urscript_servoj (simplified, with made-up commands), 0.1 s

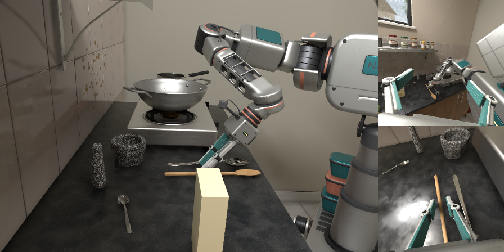R joints 112 59 -132 132 -164 107 94, 486 -440 39, 39 -49 -78, -77 -63 0, 32. L joints 62 26 -1 135 -102 91 -19, 329 90 503, 9 -99 -7, -99 -8 -12, 144. Torso joints 324. Camera 1189 -79 429, -81 -49 -33, -54 84 6
right: servoj([1.9469, 1.0304, -2.2983, 2.2992, -2.8593, 1.8734, 1.6464])
right: rq_move(199)
left: servoj([1.0790, 0.4592, -0.0117, 2.3621, -1.7880, 1.5881, -0.3243])
left: rq_move(0)
set_torso([0.324])

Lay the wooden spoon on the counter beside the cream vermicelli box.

right: servoj([1.9596, 1.0112, -2.3374, 2.3001, -2.8632, 1.8423, 1.6885])
left: servoj([1.0847, 0.4590, -0.0123, 2.3596, -1.7876, 1.5888, -0.3220])
set_torso([0.322])
